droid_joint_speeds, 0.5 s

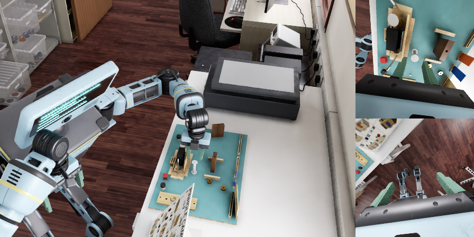R joints 140 31 -59 119 -55 115 -80, 340 -133 333, 0 0 -100, 0 -100 0, 110. L joints 110 81 -71 117 -90 96 -28, 428 425 109, -1 1 -100, 90 44 0, 40. Torso joints 301. Base. Camera 1047 -508 1257, -46 61 -65, 79 62 1

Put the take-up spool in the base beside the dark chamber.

[0.00, 0.00, 0.00, 0.00, 0.00, 0.00, 0.00, 0.00, -0.02, 0.00, -0.01, 0.00, -0.01, -0.04, 0.00, 0.64, 0.000, 0.000, 0.000, 0.000]
